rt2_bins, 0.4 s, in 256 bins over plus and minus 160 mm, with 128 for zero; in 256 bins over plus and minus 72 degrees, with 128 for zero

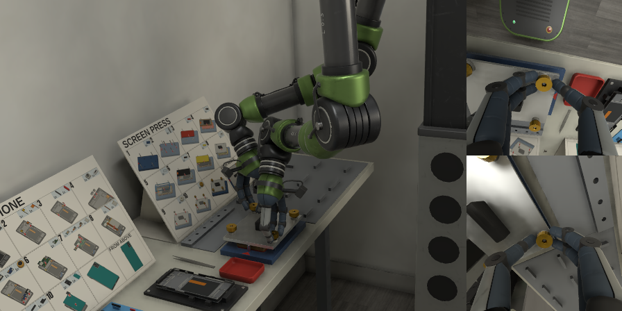R 392 -5 863, 0 1 -100, 92 -40 0, 21, tips 0 -21 146, 12 17 147, -12 18 147. L 278 119 864, 1 0 -100, -9 100 0, 21, tips 0 20 145, 12 -18 147, -12 -18 147. Base. Camera -354 1346 1599, 47 -80 -36, -87 -48 -8

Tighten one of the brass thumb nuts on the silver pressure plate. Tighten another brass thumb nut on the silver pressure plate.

0 128 128 128 128 128 50 252 128 139 123 128 117 125 128 119 125 127 128 129 128 128 50 250 128 118 124 128 136 125 128 136 125 128 128 128
